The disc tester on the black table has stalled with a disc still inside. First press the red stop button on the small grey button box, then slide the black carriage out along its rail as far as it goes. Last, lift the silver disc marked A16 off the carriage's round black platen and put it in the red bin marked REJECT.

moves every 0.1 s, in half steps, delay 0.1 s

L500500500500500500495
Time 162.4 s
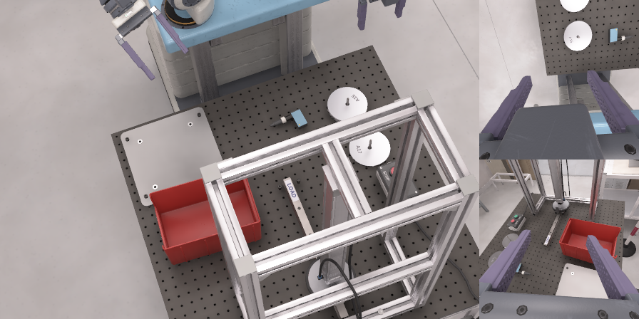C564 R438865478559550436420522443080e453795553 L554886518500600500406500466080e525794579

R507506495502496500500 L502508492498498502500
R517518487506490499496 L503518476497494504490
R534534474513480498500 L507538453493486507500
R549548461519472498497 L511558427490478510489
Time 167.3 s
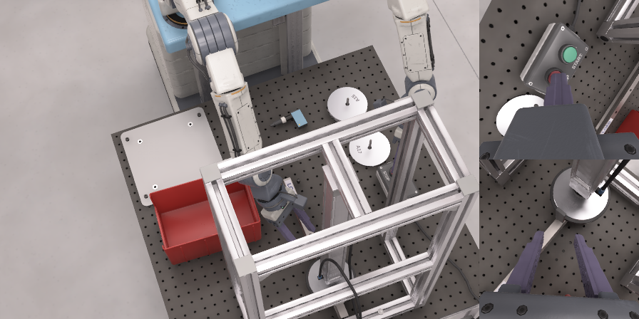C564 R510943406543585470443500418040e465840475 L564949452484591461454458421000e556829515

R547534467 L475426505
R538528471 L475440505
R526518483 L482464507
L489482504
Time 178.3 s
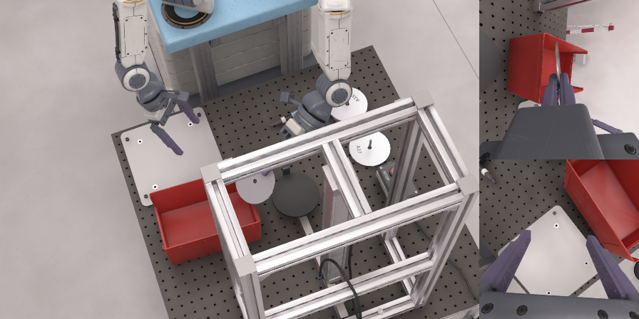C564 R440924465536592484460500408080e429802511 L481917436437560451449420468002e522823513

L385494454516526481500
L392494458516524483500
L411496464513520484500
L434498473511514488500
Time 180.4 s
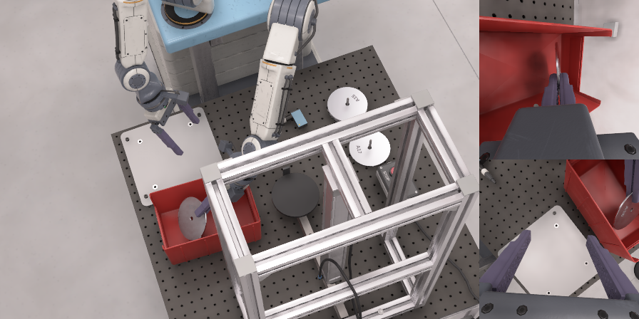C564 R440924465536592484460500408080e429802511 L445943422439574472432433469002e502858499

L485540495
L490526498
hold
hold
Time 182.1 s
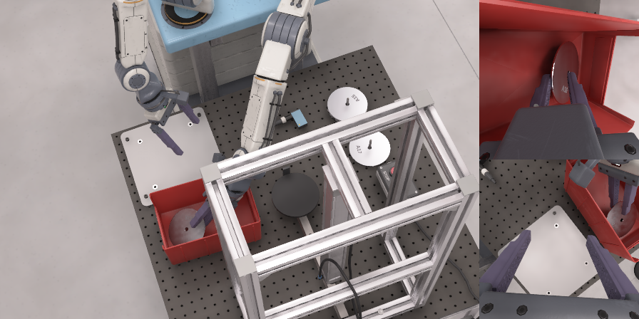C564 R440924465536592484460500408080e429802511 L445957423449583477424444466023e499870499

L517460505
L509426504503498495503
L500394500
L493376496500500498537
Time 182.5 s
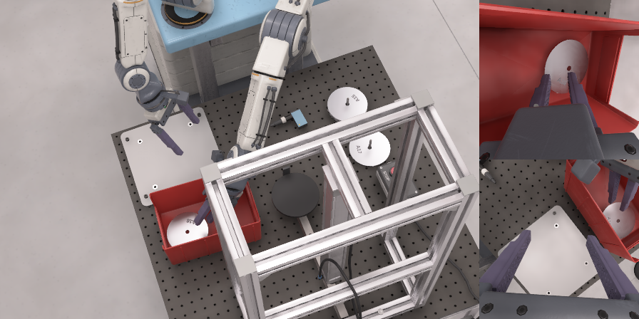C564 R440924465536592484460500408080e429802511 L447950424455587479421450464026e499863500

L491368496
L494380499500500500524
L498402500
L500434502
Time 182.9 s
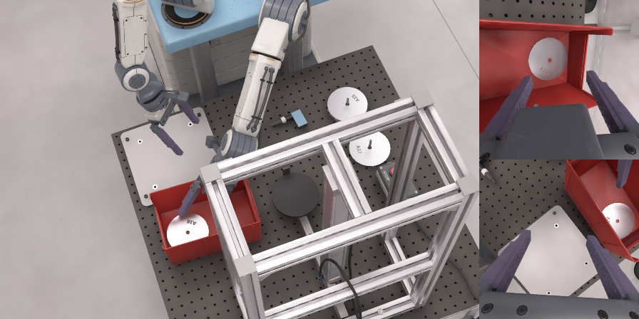C564 R440924465536592485460500408080e429802511 L446930423455587479421451464080e499852502

L500464500
hold
hold
L500498500
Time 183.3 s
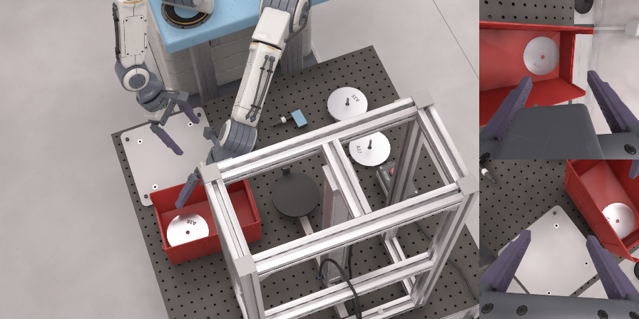C564 R440924465536592485460500408080e429802511 L446924423455587479421451464080e499850503

hold
hold
hold
hold
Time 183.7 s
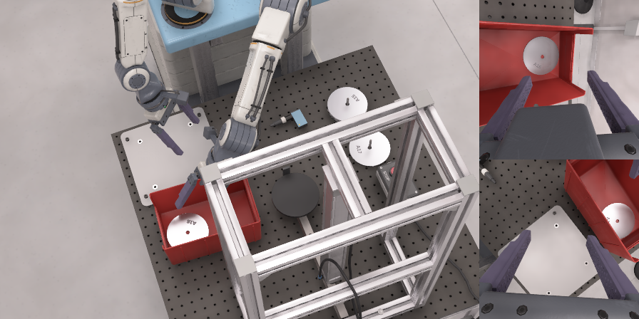C564 R440924465536592484460500408080e429802511 L446924423455587479421450464080e499850503

hold
hold
hold
hold
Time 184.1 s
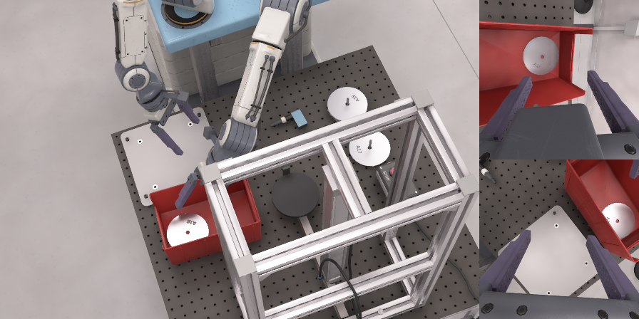C564 R440924465536592484460500408080e429802511 L446924423455587479421450464080e499850503

done
